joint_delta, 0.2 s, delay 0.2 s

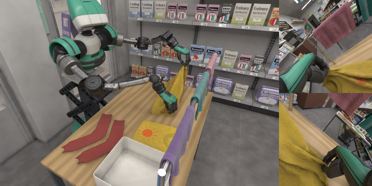R joints 77 16 -63 63 34 -67 45, 710 -66 26, 1 1 -100, 100 0 1, 3, tips 15 39 123, 21 57 125, 5 58 124, -12 54 122, -28 56 109. L joints 81 41 -50 88 43 -74 35, 698 218 206, 20 0 -98, -98 0 -20, 0, tips 13 -48 120, 20 -56 125, 4 -55 124, -13 -51 122, -28 -52 109. Torso joints 172. Base. Camera 919 -850 666, -39 74 -55, 89 46 -2

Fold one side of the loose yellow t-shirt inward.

R504505504509503491498497t500506498i500495499m500499499r500500500l500499500 Lt505481490i499518492m501506497r500499500l500500500
